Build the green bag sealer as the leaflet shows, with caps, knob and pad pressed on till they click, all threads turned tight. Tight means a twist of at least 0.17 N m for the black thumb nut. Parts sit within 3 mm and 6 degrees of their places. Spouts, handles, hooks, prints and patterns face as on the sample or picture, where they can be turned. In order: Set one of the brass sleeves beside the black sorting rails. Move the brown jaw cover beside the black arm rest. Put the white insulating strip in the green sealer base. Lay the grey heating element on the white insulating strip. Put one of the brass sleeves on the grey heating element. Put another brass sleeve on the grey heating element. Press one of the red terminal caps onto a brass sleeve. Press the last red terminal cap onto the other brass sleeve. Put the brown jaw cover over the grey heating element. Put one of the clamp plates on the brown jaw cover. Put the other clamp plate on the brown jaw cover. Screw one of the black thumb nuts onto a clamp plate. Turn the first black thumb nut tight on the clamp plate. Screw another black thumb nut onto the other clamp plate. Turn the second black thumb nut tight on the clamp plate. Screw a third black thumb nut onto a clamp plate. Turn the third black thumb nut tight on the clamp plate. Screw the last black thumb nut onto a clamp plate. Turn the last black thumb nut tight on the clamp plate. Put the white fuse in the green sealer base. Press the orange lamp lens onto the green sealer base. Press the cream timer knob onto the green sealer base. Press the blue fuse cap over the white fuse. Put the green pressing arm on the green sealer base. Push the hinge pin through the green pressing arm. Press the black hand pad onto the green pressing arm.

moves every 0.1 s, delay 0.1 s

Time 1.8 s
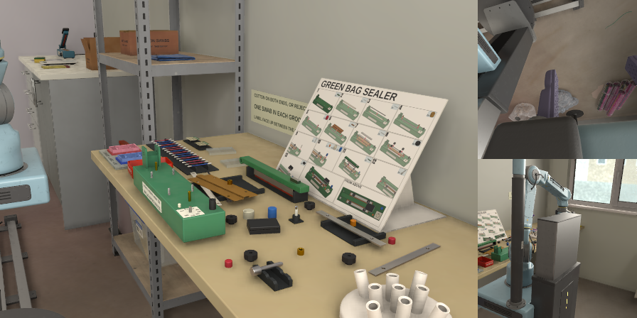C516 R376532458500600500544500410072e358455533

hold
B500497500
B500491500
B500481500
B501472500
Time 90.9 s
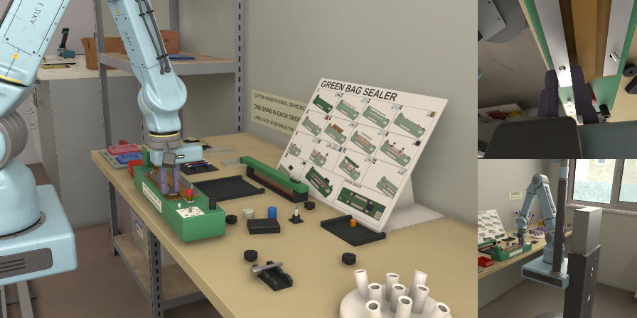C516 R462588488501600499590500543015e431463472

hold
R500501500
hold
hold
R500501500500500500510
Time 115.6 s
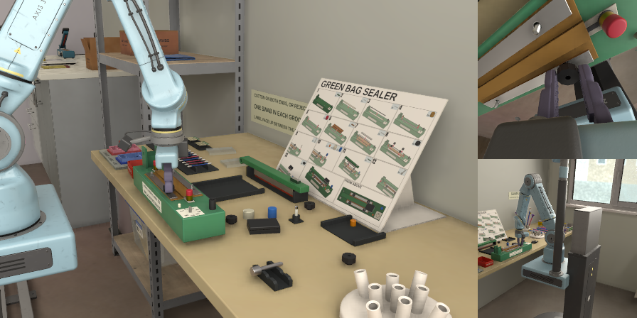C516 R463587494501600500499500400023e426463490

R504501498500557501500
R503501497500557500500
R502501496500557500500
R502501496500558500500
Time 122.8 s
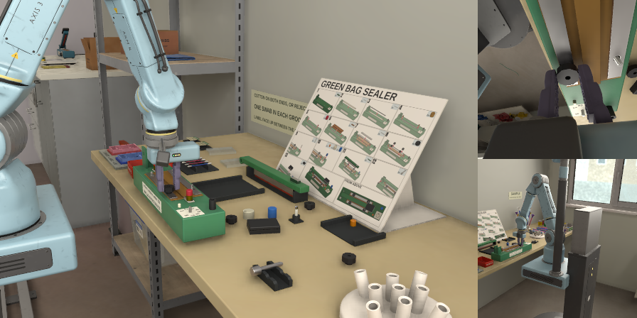C516 R460587490500600500592500538023e430462472

R500500505500555500500
R501500505500555500500
R502500505500554500500
R503500504500554500500
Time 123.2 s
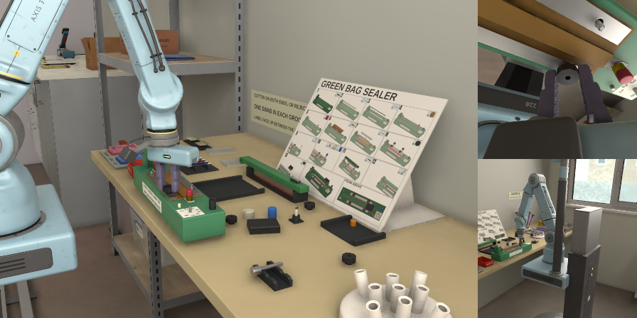C516 R460587492501600500585499447023e428462479

R504500503500555500500
R504500502500555501500
R505500501500555501500e497503520
R505500501500555500500
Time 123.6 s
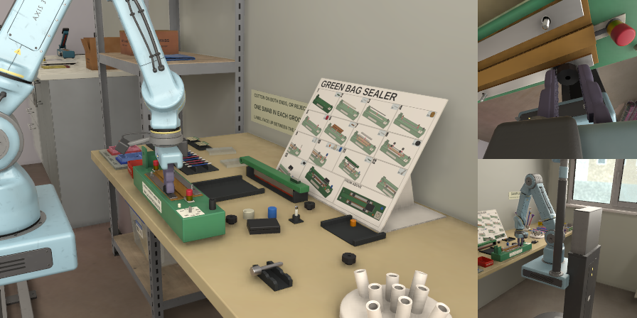C516 R462587493501600500527499404023e427463487

R505500499500554500500
R504500498500554500500
R504500497500555500500
R503500497500555500500
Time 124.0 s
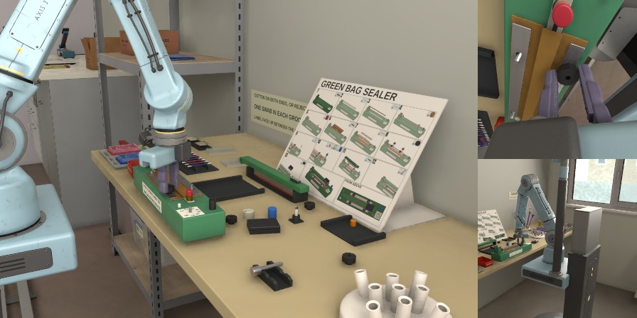C516 R464587493501600499438500422023e425464495

R502500496500555500500
R501500496500555500500
R500500496500555500500
R499500496500555500500
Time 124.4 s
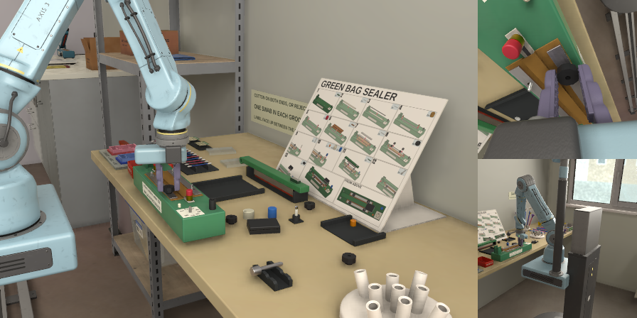C516 R465587491500600499400500495023e424467503

R498500496500554500500
R497501496500554500500
R496501497500555500500
R496501498500555500500
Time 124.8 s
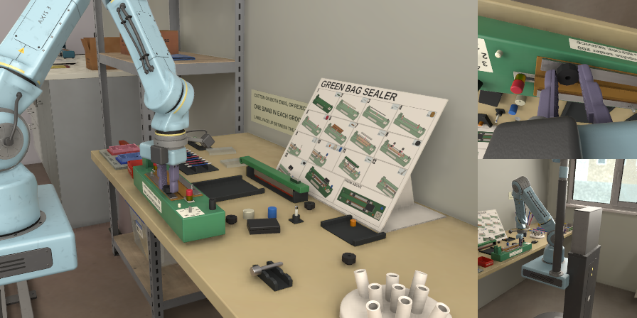C516 R464587489500600500430500571023e422471513

R495501499500554500500
R495501500500555500500
R496500500500544500500
R498500500500521500500
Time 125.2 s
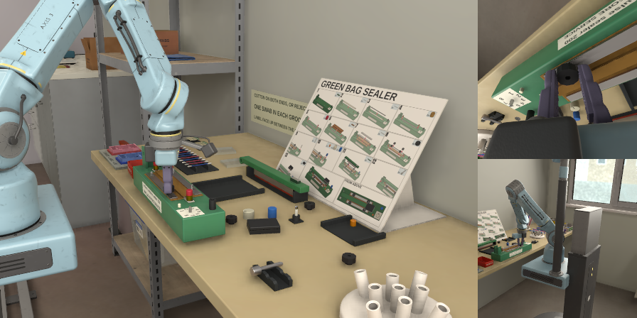C516 R462587488500600500494500600023e419477524

hold
hold
R500500500500502500510
R500500500500501500506
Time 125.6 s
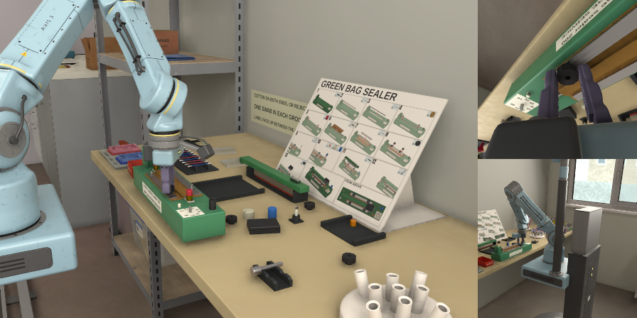C516 R462587488500600500512500599023e418479527

hold
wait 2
R500499500
R500497498
R502491498
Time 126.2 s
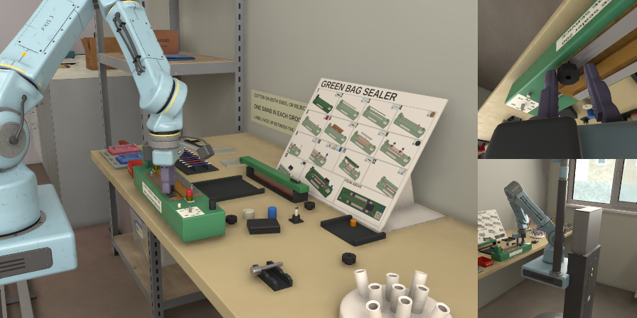C516 R462587488500600500512500599029e418479527

R506487497500498500503
R518487491500488500500
R532490484500478500500
R539494481500468500500
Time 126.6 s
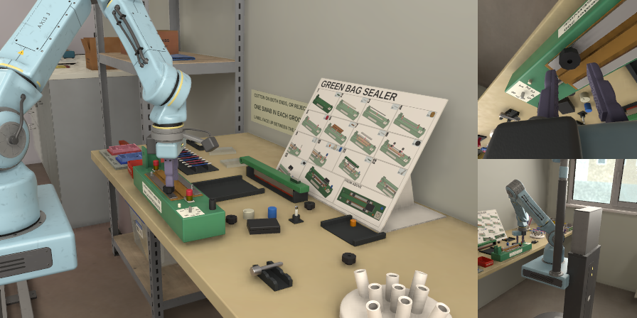C516 R466582486501600500505500600032e418476523

R540498481500461500500
R541500480500458500500
R541500480500457500500
R541501480500457500500
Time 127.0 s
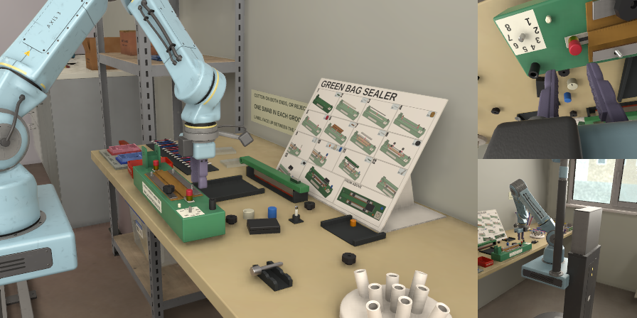C516 R483581477500600500451500587032e432476511

R541502480500458499500
R541503480500457499500
R541504480500457500500
R541505481500458500500
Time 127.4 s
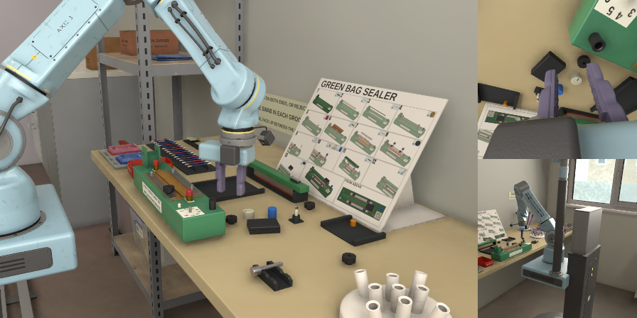C516 R499581469501600499411501546032e446479497

R541506481500458500500
R540506480500457500500
R540507480500457500500
R540508481500458499500
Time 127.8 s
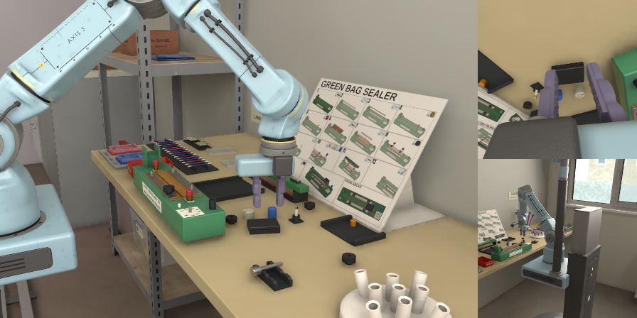C516 R519584459500600499403499474032e458486484

R540510481500458499500
R539511481500458500500
R538514481500458500500
R533517484500461500500
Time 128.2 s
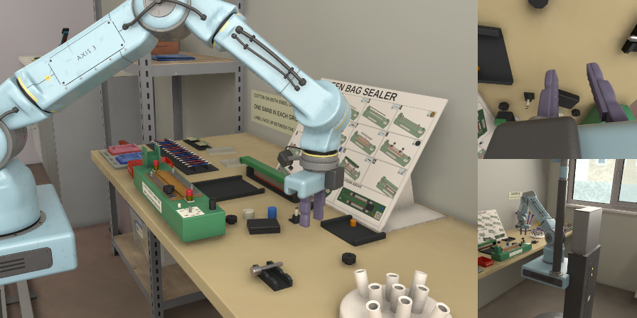C516 R537588450500600499439499421032e469497470

R526518488500467499500
R515516493500479499500
R506513497500490500500
R502508501
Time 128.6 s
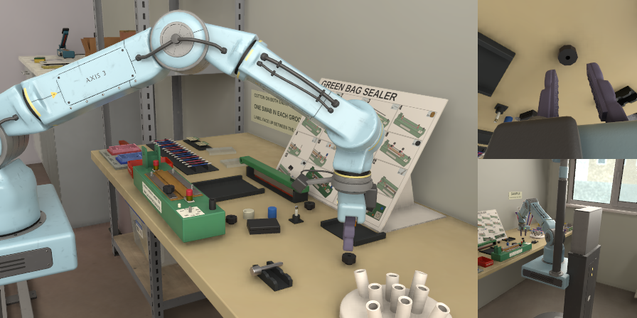C516 R548595444500600499482499402032e476511461

hold
hold
hold
R500504500
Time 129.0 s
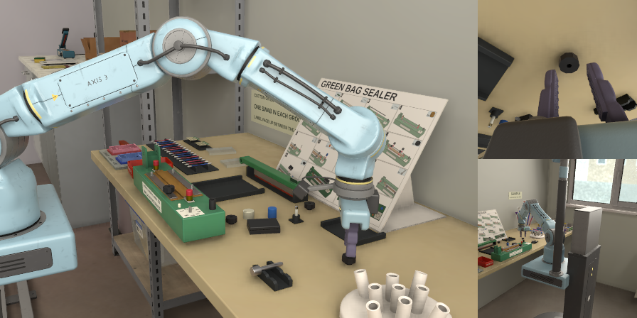C516 R549597445500600499485499401032e477512461

R500507500
R500510500501500500500
R499510500
R500507500
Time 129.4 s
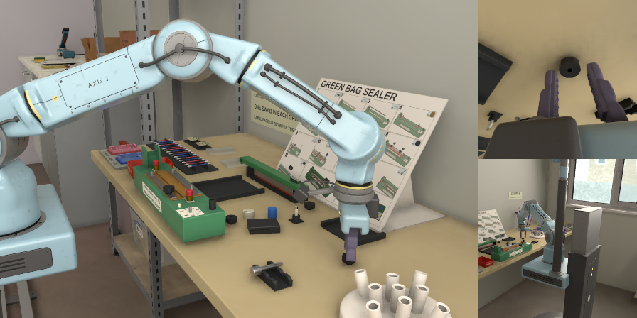C516 R549599445500600499485499401032e477514460

R500503500500500499468
R500501499
R499500498
R500500498
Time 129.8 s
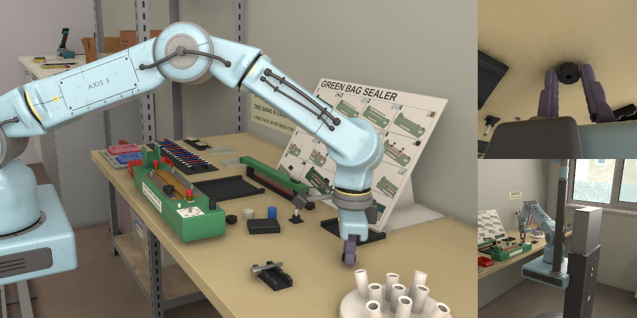C516 R549602444501600499485500401025e477514460

hold
hold
hold
R499492501500498500500
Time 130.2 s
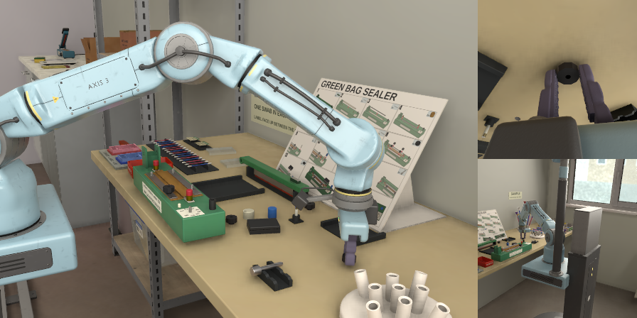C516 R549602444501600499485500401024e477514460

R495483503500494500500
R484475511500483500500
R472472519500471501500
R463473524499463501500
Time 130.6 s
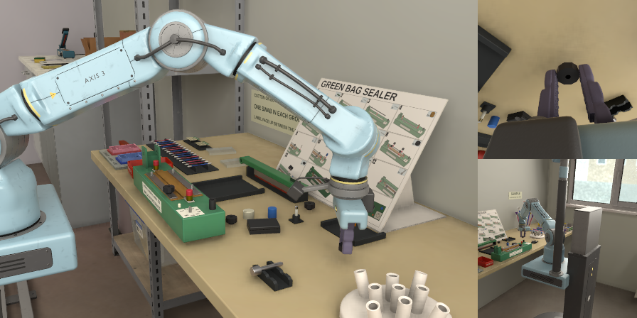C516 R546596446501600500498500400024e474507460

R458478527499459500500
R456483530500458500500
R455486530500458501500
R455489529500458501500
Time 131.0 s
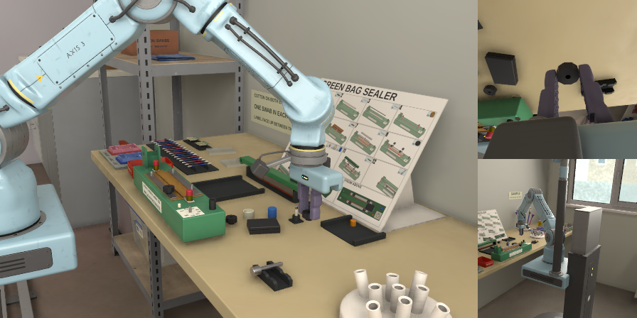C516 R528586458501600499555499417024e461487462

R455489529500458501500
R455491529500458501500
R455493529501458500500
R455494529501458500500
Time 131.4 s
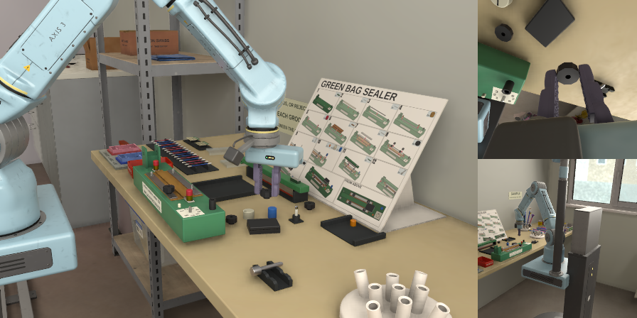C516 R508581471500600499595500468024e449475463

R455496530500458501500
R454498530500458501500
R455500529501459501500
R460503525501461500500
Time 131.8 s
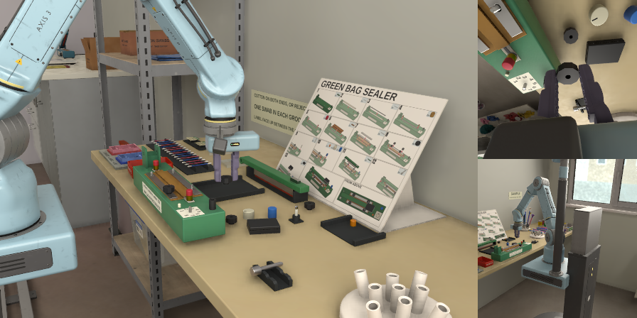C516 R490580483500600499597500524024e438467464

R468506521500464500500
R479508514500476501500
R490509507500489501500
R497507502
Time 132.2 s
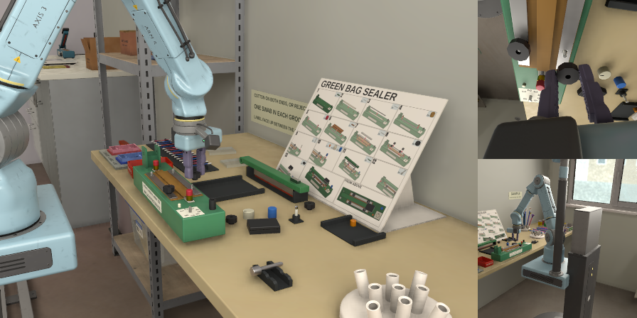C516 R473582494500600499567501574024e435465466

hold
R500500500501500500500
hold
R500500500500500500500
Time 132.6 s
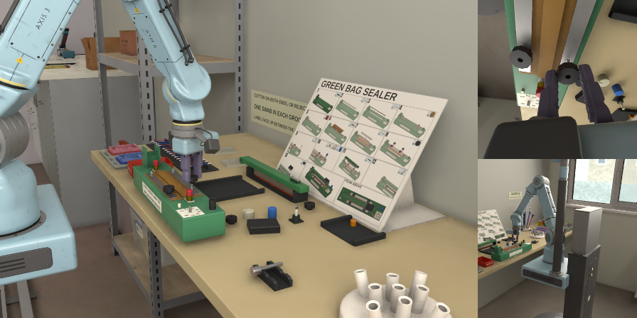C516 R473583494499600500564501576024e436465466

hold
R500501500
R500503500
R500504500
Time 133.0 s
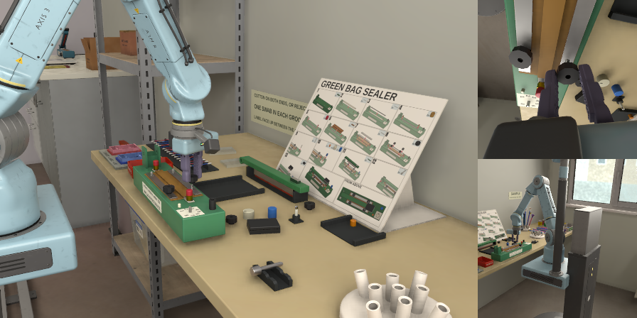C516 R473584494499600500564501576024e436465466

R501505500
R500505499
R500504500
R500503500
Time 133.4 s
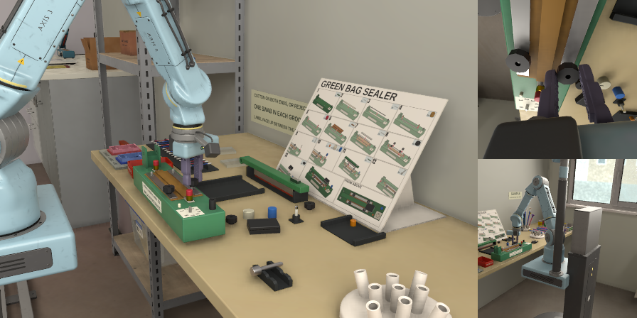C516 R473586494499600500564501576024e438466467

R500503500
R500502500
hold
hold
R499501502499524499500
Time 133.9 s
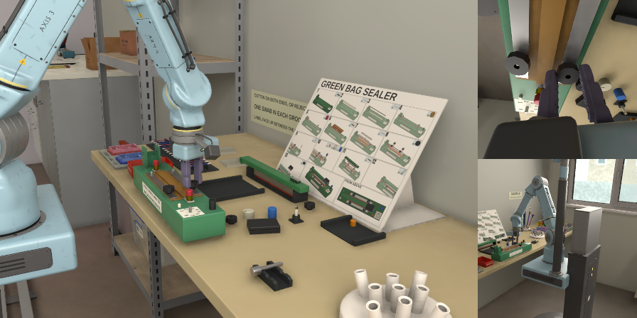C516 R473587494499600500564501576024e439467467

R497501504500548499500
R498501506500557499500
R499501506500557500500
R500501506500557500500
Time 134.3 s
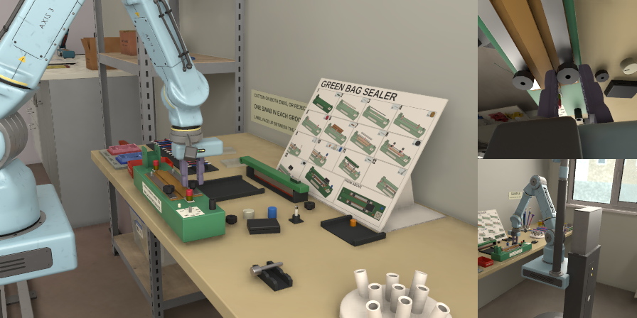C516 R472587496500600500596500530024e436466473

R501501506500557500500
R502501506500558500500
R503501505500557500500
R504501504500557500500
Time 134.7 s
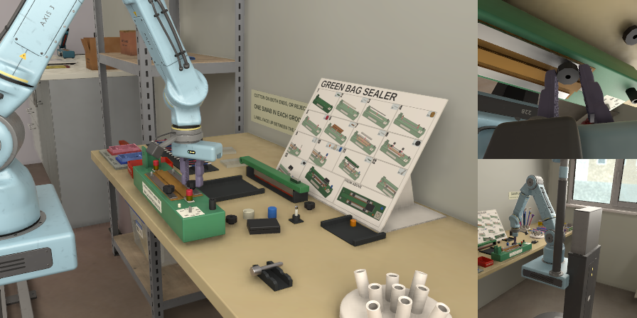C516 R472587498500600500584500446024e434465482

R505501504500557500500
R506501502500557500500
R506501501500558500500
R506501500500557500500
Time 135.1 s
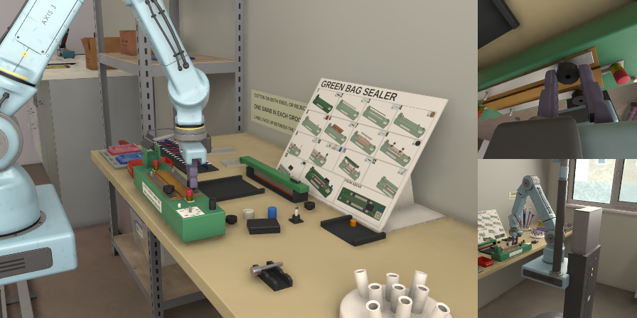C516 R474586499501600500514500401024e432466490

R506501499500557500500e496506524
R505501498500557500500e496507524
R505501497500557500500
R504501496500557500500
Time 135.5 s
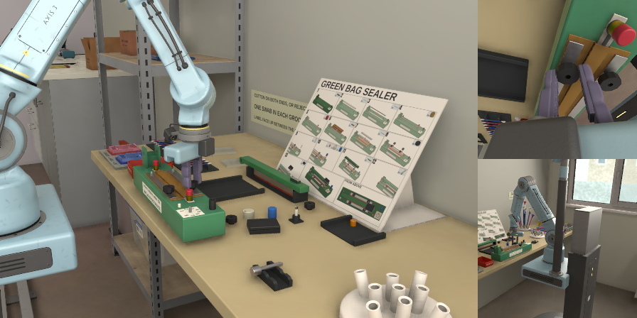C516 R476586499501600500434500425024e430468499

R503501495500557500500
R501501495500558500500
R500501495500557500500
R499501495500557500500
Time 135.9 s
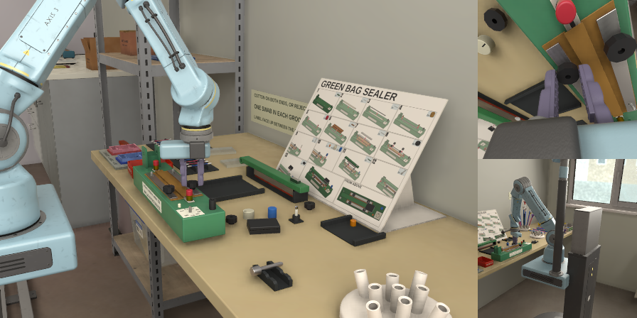C516 R477586497501600500400501501024e428471508

R498501496500558500500
R497501496500557500500
R496501497500557500500
R495501498500557500500
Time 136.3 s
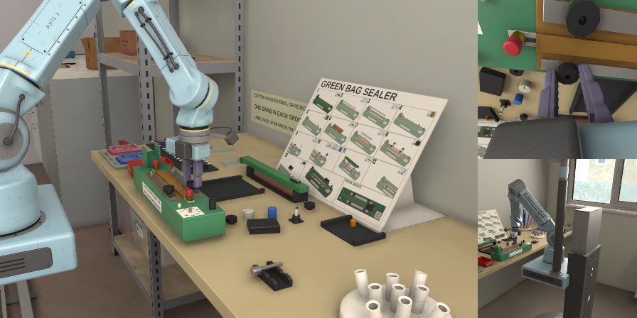C516 R476586494501600499436501577024e425476519

R495501499500558500500
R495501501500557500500
R495501501500553500500
R497501501500533499500
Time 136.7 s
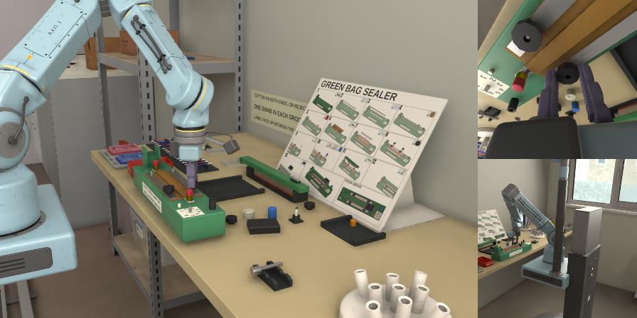C516 R474586494500600499517501599024e422485531

hold
hold
R500501501500500500500
hold
hold
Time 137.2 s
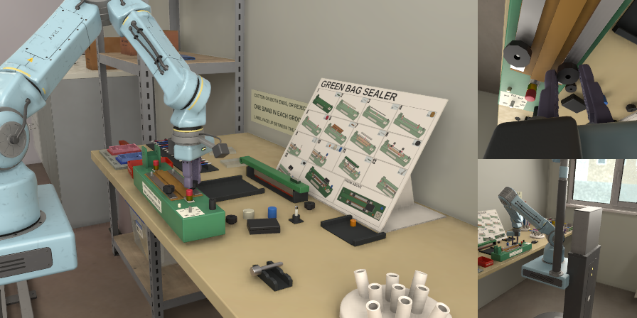C516 R473586494501600499545500589024e420488536

R501501500501500500510
R501501500501500500506
hold
R500501501500499500500
R501500501500495500500
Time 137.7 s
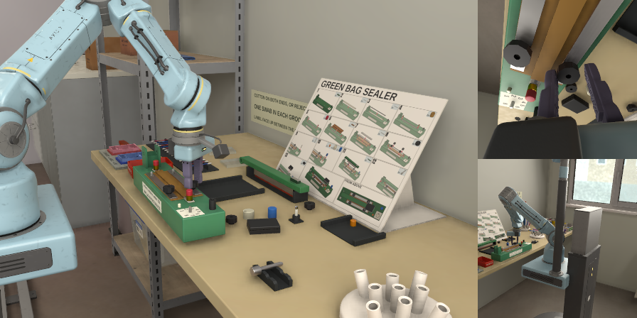C516 R473586494501600500545500589030e421488535

R503500499500475500500
R505499498500453500500
R507499499500444500500
R507499501501442500500
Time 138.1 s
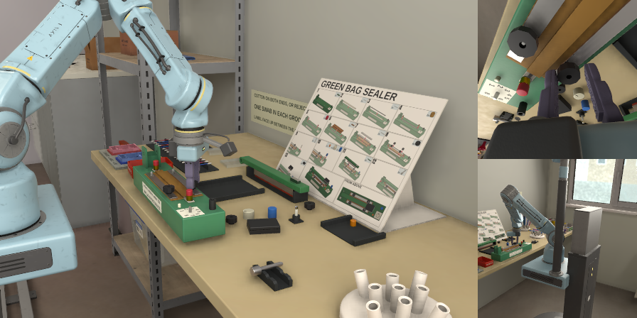C516 R474586493500600499510501600030e422484530

R507500502501442500500
R506500504500443500500
R505500506500443500500
R504500506500442500500
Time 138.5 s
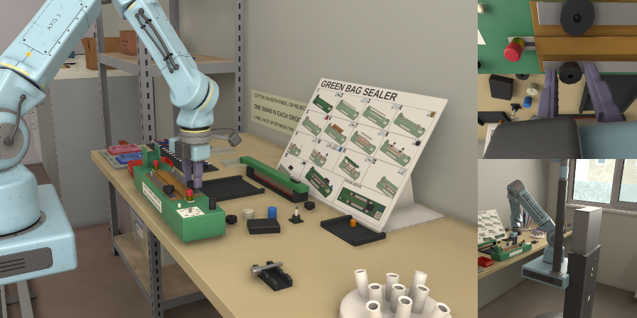C516 R477586494500600500429501571030e426476518

R502499506500443500500
R500499507500443500500
R498500507500444500500
R497500507500443500500
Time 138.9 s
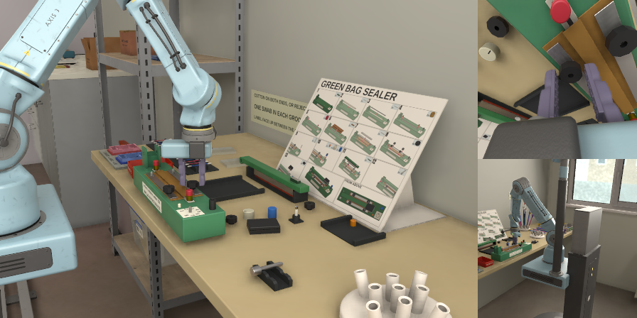C516 R478586497501600500401501490030e428471507

R496500506500442500500
R495500505500443501500
R494500503500443501500
R493500502500443500500
